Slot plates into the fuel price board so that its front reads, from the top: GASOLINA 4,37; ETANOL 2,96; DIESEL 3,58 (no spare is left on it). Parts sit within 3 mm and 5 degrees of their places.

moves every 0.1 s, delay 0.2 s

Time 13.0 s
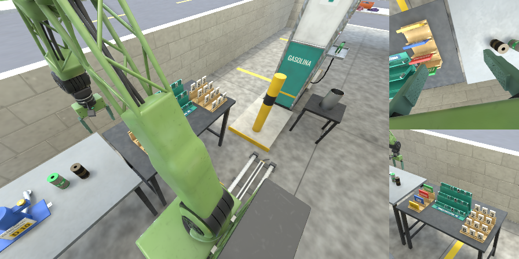C548 R388639382500600500434500425104e442484339

hold
B500496495
B500485483
B500470468
B501457455
B503449446
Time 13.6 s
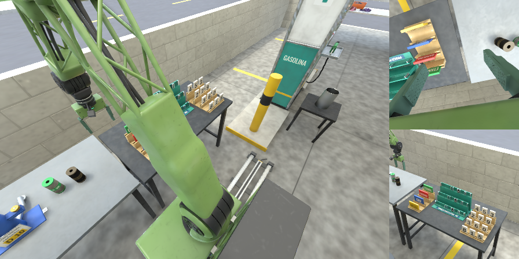C548 R388639382501600500434501425104e443483340

B505447443
B506451446
B507459454
B507470466
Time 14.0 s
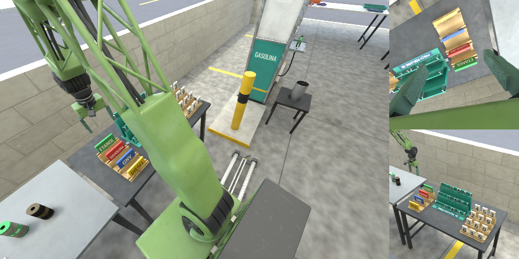C548 R388640382500600500434500425104e442484339

B504484482
hold
hold
hold
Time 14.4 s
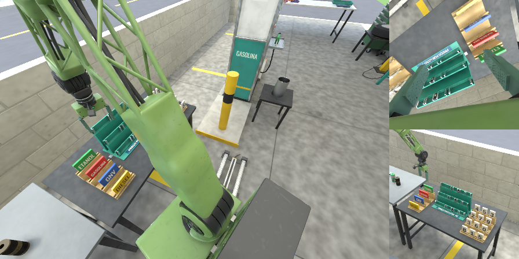C548 R387639382500600500434500425104e442484339

hold
hold
hold
hold
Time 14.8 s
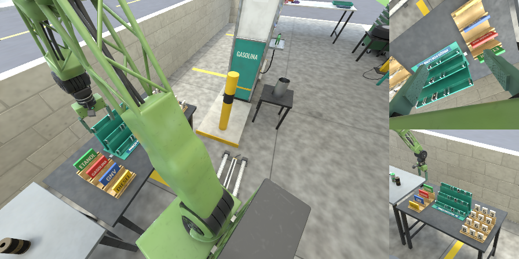C548 R388639382500600500434500425104e442484339

R501509495500491500460
R501519490500482500460
R501527487500477500460
R502531484500473500460
R502534482500469500460
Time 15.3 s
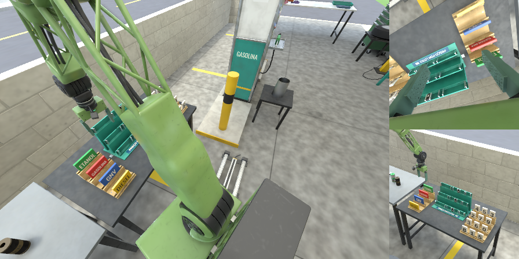C548 R388645379500600500449500414085e438486341

R502535482500467500470
R502536483500465500500
R502536483500463500500
R501536483500463500500
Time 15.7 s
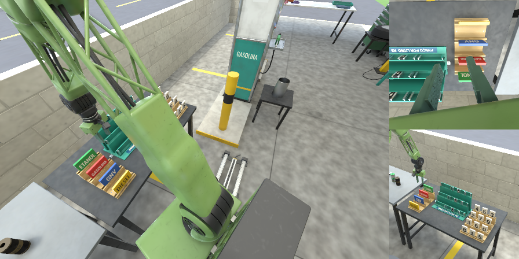C548 R389660371500600500494500400034e427493344

R502536483500464500500
R502536483500464500500
R502536483500465500500
R502536485500468500500
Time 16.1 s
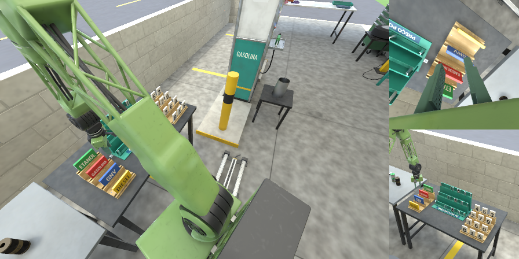C548 R389677364500600500549500413034e414503347

R502536485500471500500
R501537485500476500500
R501537485500480500500
R502537487500488500500
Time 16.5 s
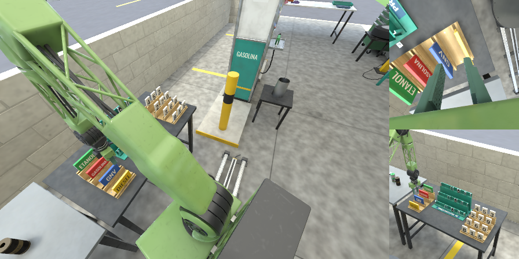C548 R390693357500600500584500445034e400516350

R502538488
R501538489
R501538491
R501537494
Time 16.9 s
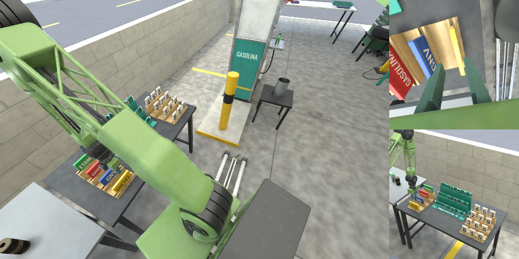C548 R391710351500600500591500458034e386533353

R500535498
R500529499
R500521500
R500511500
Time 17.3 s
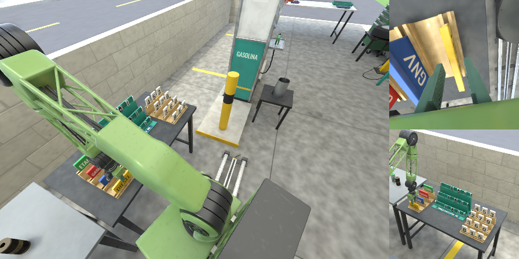C548 R391726349500600500591500458034e376549357

hold
hold
hold
R500500500500500500474
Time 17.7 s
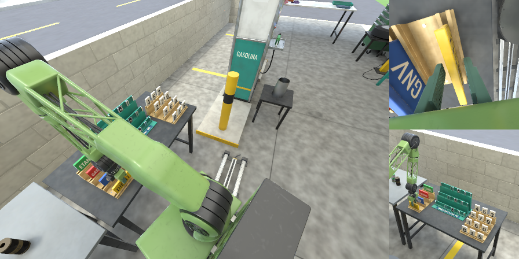C548 R391730349500600500591500458034e374552357

hold
hold
hold
hold
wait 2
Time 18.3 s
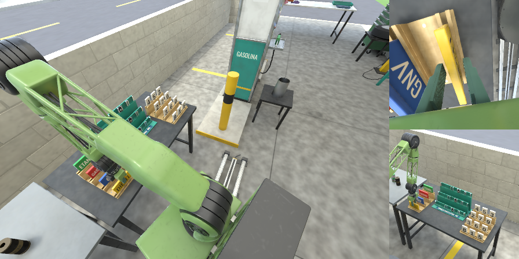C548 R391730348500600500591500458021e374552357

hold
R500497500
R500485500500500500495
R500470502
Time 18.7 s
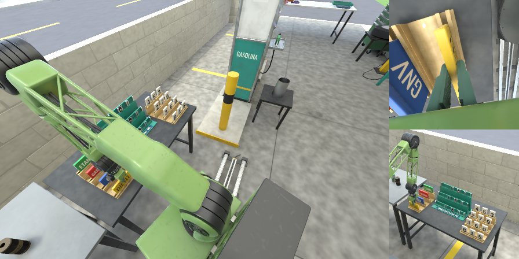C548 R391730348500600500591500458012e374552357

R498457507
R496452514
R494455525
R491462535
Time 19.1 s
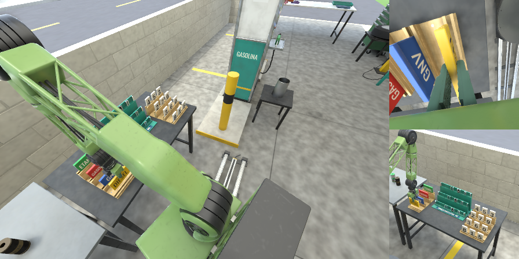C548 R390713352500600500591500458012e386534354

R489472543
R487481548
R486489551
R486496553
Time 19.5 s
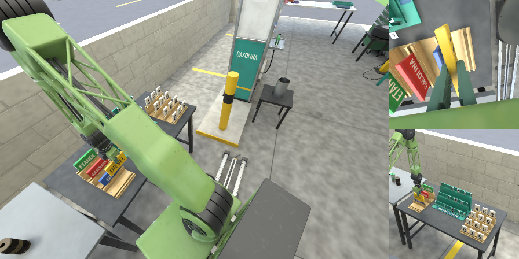C548 R385699370500600500591500458005e400522360

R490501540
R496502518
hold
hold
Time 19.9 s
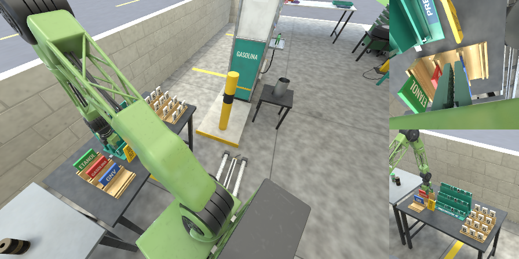C548 R382699386500600499591499458005e405523368

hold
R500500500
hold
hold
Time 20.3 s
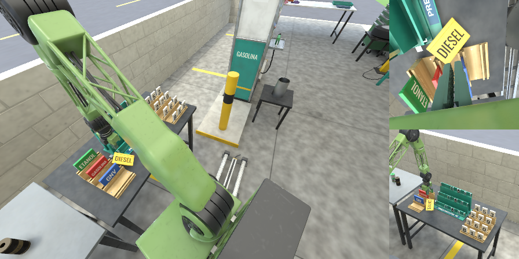C548 R382698386500600500591500458005e405523369

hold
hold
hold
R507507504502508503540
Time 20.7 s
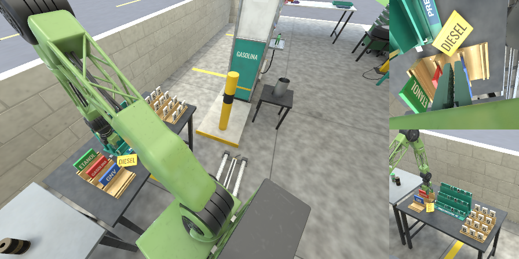C548 R382698386500600500591500458005e405523369

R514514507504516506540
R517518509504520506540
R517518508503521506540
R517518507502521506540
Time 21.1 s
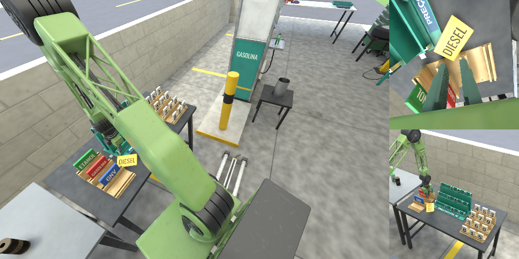C548 R386704389494600505580508441035e405526373

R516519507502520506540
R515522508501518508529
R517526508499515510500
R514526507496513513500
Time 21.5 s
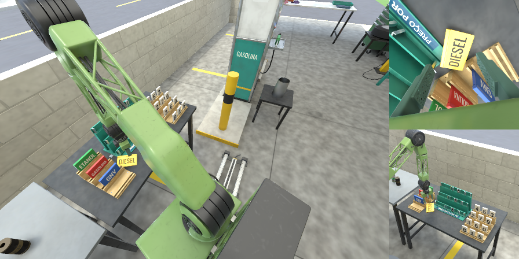C548 R394712392486598510557517420092e405534383

R510526504493512515500
R506524502490512515500
R502522501488512515500
R499519499487511514500
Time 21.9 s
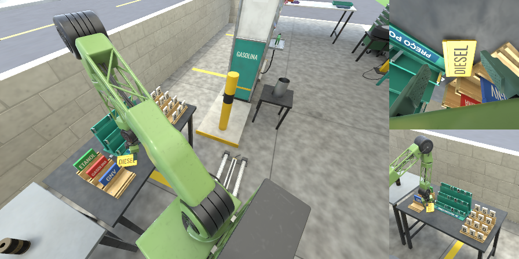C548 R398724394467594505536518409093e410549401

R497518498485509512500
R495519497487506508500
R494520497492503503500
R493514499496500501500
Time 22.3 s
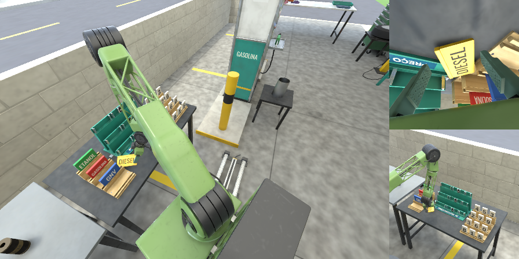C548 R397732393452587493521503402093e415563414

R497506500
hold
hold
R497504499
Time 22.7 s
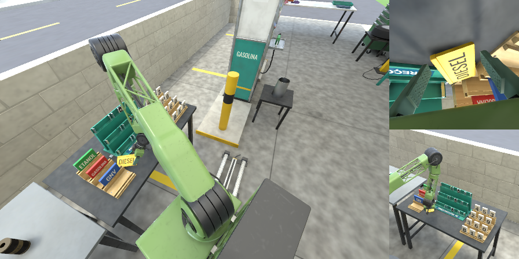C548 R396736393451586489521500402093e415567416

R495508499500500501500
R494511499
R495510499
R495508498
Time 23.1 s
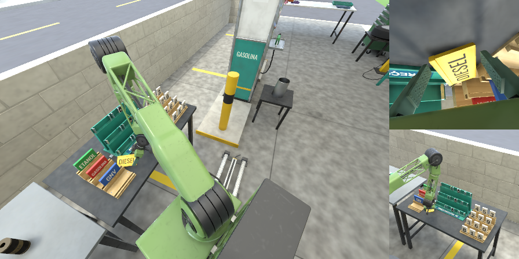C548 R394739392450586489521500402093e413571416

R496506499
R497505500
R498504500
hold
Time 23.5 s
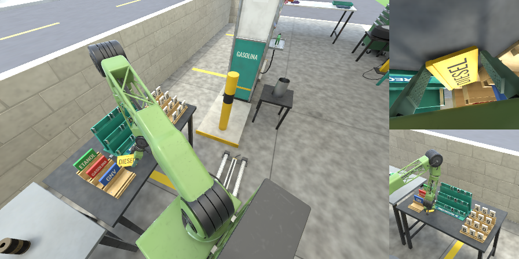C548 R392742392450586489521500402093e411574416

hold
R499502500500500500490
R499502500500500500490
R499502500500500500490
R500501500500500500491
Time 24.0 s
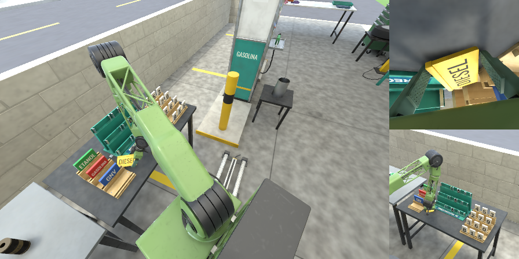C548 R392743392450586489521500402085e410574416

hold
hold
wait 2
R503492500
R506484501
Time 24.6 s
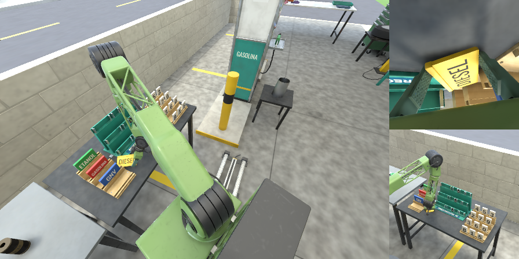C548 R392743392450586489521500402084e410574416

R507477502501499501500
R507475503501498502500
R507474502501498502500
R506473503502498503500
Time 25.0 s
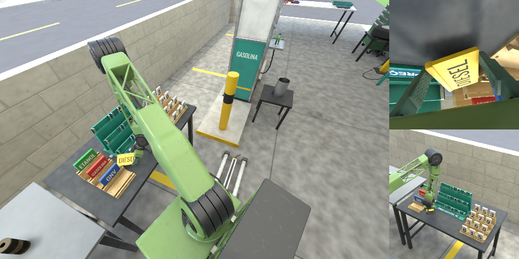C548 R394735393450586490522501402084e415566415

R504473502503497503500
R503475502503496503500
R501485500
hold
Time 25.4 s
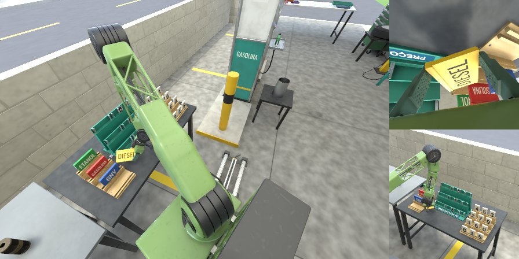C548 R397723394447584491526506404084e421554413

R500500500500500501500
hold
R500500500
hold
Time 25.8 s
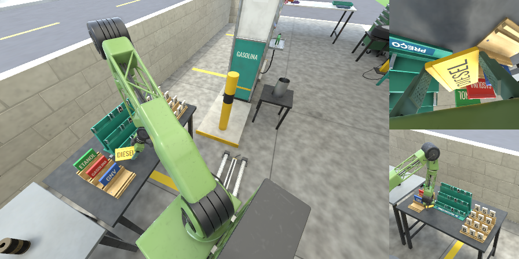C548 R397721394446583491527507404084e422554413

hold
R500485501503496504500
R499472501506492508500
R498469500508490510500
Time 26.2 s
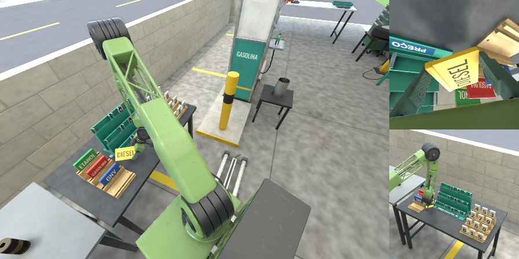C548 R397720394445583491528508404084e423552413

R495475499509489510500
R494481497509488511500
R495485495509488511500
R495491495509489511500
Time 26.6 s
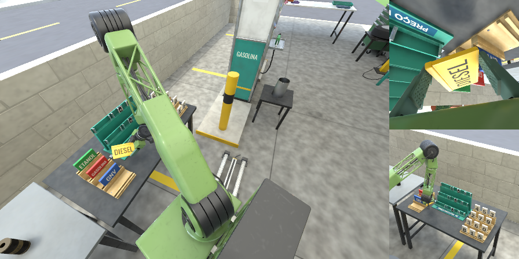C548 R395708393435576491540525412084e429546412

R495494494510489511500
R496496493510489512500
R496499492510490512500
R497503492510490511500
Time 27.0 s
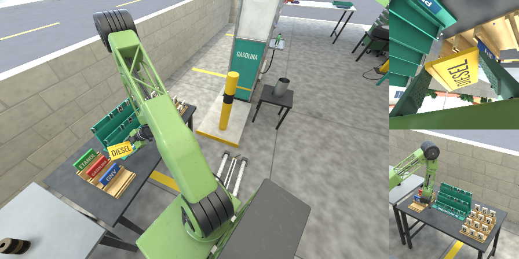C548 R393704391425565490549545425084e430550416

R498504491511491511500
R500506490511492512500
R500508489511492512500
R501510489511493512500
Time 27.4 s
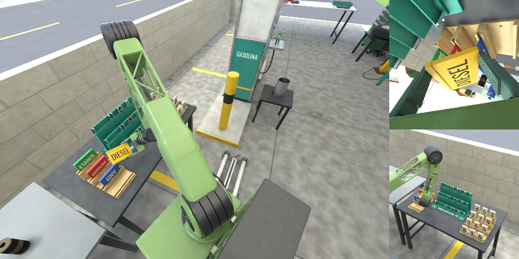C548 R392705387416554488550564442084e429562422

R502511488512494513500
R503513488513495513500
R504514487513496512500
R506515486513498511500
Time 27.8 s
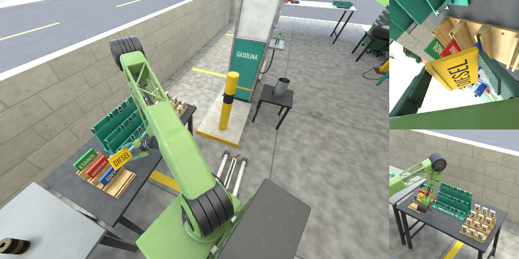C548 R392710382409539487541582460084e427581430

R507516486514499511500
R508516486515500511500
R509516486515501511500
R510515486514502510500
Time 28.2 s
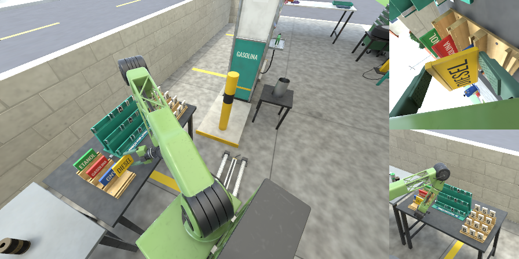C548 R395717376404526492527594481084e425606436

R509513487512503508500
R505508492507502504500
hold
hold
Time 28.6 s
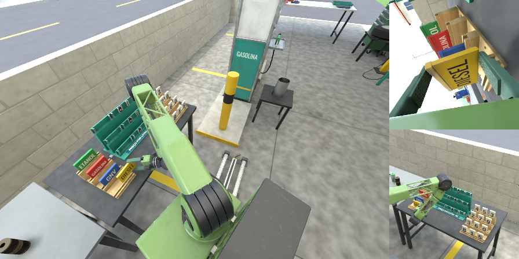C548 R399723370401514499514599499084e423628437

hold
hold
hold
R500501500500500501500
R500503500
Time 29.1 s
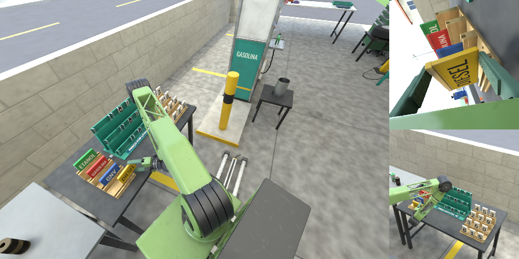C548 R399723370401514499514599500084e423628437

R500504500500499501500
R500504500
R500505500
R500505500
